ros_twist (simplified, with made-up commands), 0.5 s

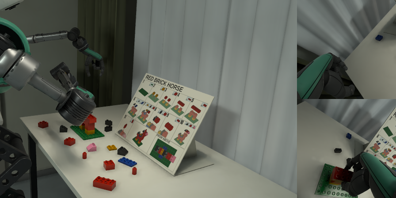R 417 71 77, 0 1 -100, 98 -19 0, 14, tips 10 26 123, 18 65 125, 7 45 63, -11 43 56, -22 42 51. L 544 299 203, 0 0 -100, -98 18 0, 29, tips 15 -17 124, 15 -77 125, 6 -44 74, -10 -40 66, -21 -39 59. Camera -12 -1219 537, 48 83 -27, 87 -49 6

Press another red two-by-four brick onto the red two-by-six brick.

right_twist: {linear: {x: 0.001, y: 0.002, z: 0.013}, angular: {x: 0.00, y: 0.00, z: 0.00}}
right_gripper: {position: 0.000}
right_thumb: {thumb_x: -0.017, thumb_y: -0.046, thumb_z: 0.015}
right_index: {index_x: -0.006, index_y: 0.039, index_z: 0.015}
right_middle: {middle_x: 0.000, middle_y: 0.000, middle_z: 0.000}
right_ring: {ring_x: 0.000, ring_y: 0.000, ring_z: 0.000}
right_little: {little_x: 0.000, little_y: 0.000, little_z: 0.000}
left_twist: {linear: {x: 0.001, y: -0.003, z: 0.000}, angular: {x: 0.00, y: 0.00, z: 0.00}}
left_gripper: {position: 0.028}
left_thumb: {thumb_x: 0.000, thumb_y: 0.000, thumb_z: 0.000}
left_index: {index_x: 0.000, index_y: 0.000, index_z: 0.000}
left_middle: {middle_x: 0.000, middle_y: 0.000, middle_z: 0.000}
left_ring: {ring_x: 0.000, ring_y: 0.000, ring_z: 0.000}
left_little: {little_x: 0.000, little_y: 0.000, little_z: 0.000}
